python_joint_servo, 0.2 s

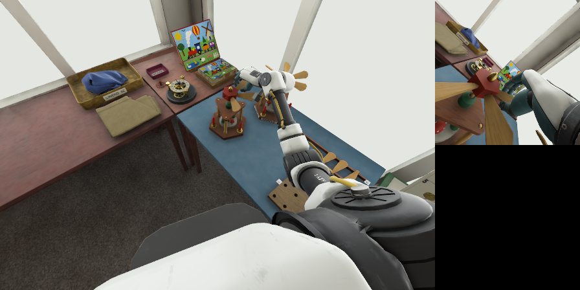R joints 29 27 84 54 -52 -38, 647 -339 233, 50 10 -86, 76 43 49, 20, tips 16 29 125, 24 63 125, 6 65 125, -10 43 56, -22 42 51. Torso joints 442. Base. Camera 60 -28 732, 52 -18 -84, -32 -95 0
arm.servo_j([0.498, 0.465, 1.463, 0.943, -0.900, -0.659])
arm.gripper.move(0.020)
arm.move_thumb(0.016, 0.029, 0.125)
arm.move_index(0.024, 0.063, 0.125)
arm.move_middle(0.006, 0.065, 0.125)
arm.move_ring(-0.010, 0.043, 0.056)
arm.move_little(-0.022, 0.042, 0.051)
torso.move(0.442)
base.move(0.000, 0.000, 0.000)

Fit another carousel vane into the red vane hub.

arm.servo_j([0.425, 0.419, 1.567, 0.694, -0.849, -0.429])
arm.gripper.move(0.005)
arm.move_thumb(0.018, 0.048, 0.119)
arm.move_index(0.022, 0.054, 0.122)
arm.move_middle(0.006, 0.056, 0.121)
